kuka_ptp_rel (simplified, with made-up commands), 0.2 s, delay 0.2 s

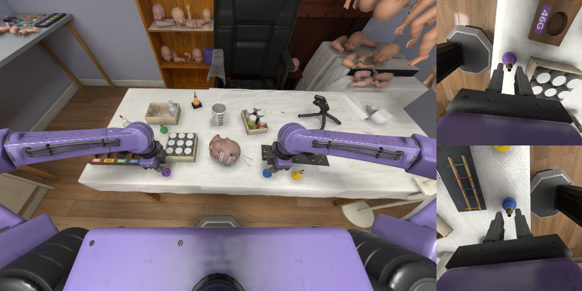R joints 114 66 52 134 -69 -85 1, 364 -225 90, 0 0 -100, -100 1 0, 26. L joints 127 63 38 133 -69 -78 -6, 369 239 90, 0 0 -100, 100 0 0, 26. Torso joints 700. Base. Head 0 58. Camera 119 0 651, 53 0 -85, 0 -100 0

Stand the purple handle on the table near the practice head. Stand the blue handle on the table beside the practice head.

R: PTP_REL {A1 -0.04, A2 -0.18, A3 -0.01, A4 -0.17, A5 0.10, A6 0.03, A7 -0.04}
R: GRIP(2.6)
L: PTP_REL {A1 -0.14, A2 -0.20, A3 0.03, A4 -0.24, A5 0.11, A6 0.12, A7 -0.15}
L: GRIP(1.1)
